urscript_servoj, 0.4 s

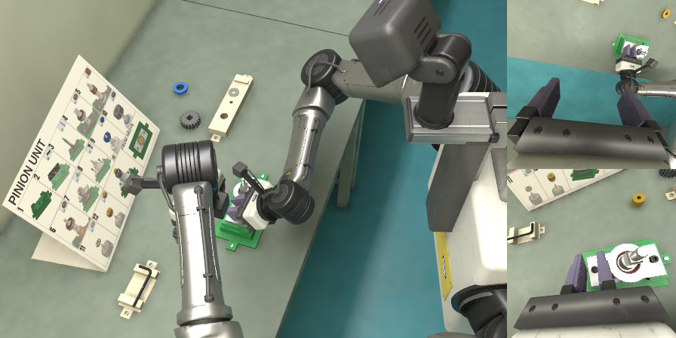R joints 49 41 -84 123 2 -97 -80, 477 -186 98, 74 -26 -62, -35 -94 -3, 20. L joints 98 19 -78 97 98 -99 -117, 492 6 399, 4 -8 -100, -29 -96 6, 94. Torso joints 453. Base. Camera 319 497 1285, 9 -55 -83, -100 -6 -6
servoj([0.8540, 0.7190, -1.4658, 2.1421, 0.0333, -1.6856, -1.4045]) # right
rq_move(202) # right
servoj([1.7186, 0.3246, -1.3633, 1.6876, 1.7154, -1.7222, -2.0389]) # left
rq_move(0) # left
set_torso([0.453])
set_base([0.000, 0.000, 0.0000])

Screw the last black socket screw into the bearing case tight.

servoj([0.8423, 0.7001, -1.2845, 2.0948, 0.4421, -1.7145, -1.3678]) # right
set_base([0.000, 0.000, -0.0001])
